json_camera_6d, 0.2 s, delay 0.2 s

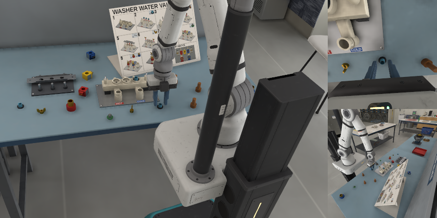R -14 -28 1361, -6 81 58, 96 -11 25, 32. Base. Camera 893, 9 -75 -65
{"arm": {"position": [-0.014, -0.028, 1.361], "rotation": [-0.268, -0.570, 0.776, 0.962, -0.108, 0.252], "gripper": 0.032}, "base": [0.000, 0.000, 0.000]}

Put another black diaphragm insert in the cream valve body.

{"arm": {"position": [-0.014, -0.024, 1.365], "rotation": [-0.269, -0.570, 0.776, 0.961, -0.109, 0.253], "gripper": 0.032}, "base": [0.000, 0.000, 0.000]}
